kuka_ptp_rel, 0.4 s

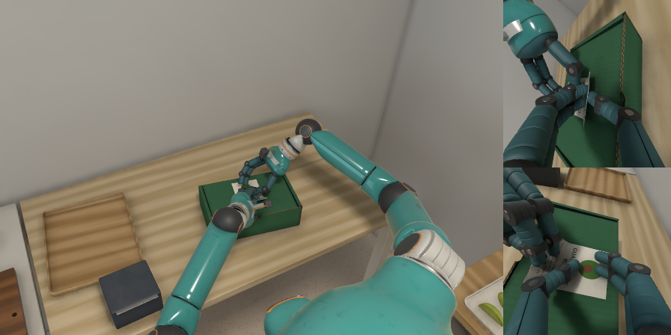R joints 47 56 -12 77 95 -77 18, 584 -297 102, 31 65 -69, 95 -23 21, 21, tips 0 -19 145, 12 19 147, -12 19 146. L joints 69 3 -46 77 36 -50 34, 527 -264 105, 41 -74 -53, -61 21 -76, 0, tips 0 7 145, 12 -6 146, -12 -8 147. Torso joints 460. Base. Camera -105 351 1028, 54 -51 -67, -67 -74 3

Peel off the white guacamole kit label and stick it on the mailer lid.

R: GRIP(25.2)
R: SET_thumb({thumb_x 0.0, thumb_y -1.9, thumb_z 0.9})
R: SET_middle({middle_x 0.0, middle_y 0.8, middle_z 1.0})
L: GRIP(11.8)
L: SET_thumb({thumb_x 0.0, thumb_y 8.6, thumb_z 0.6})
L: SET_index({index_x 0.0, index_y -7.8, index_z 0.2})
L: SET_middle({middle_x 0.0, middle_y -6.7, middle_z 0.1})
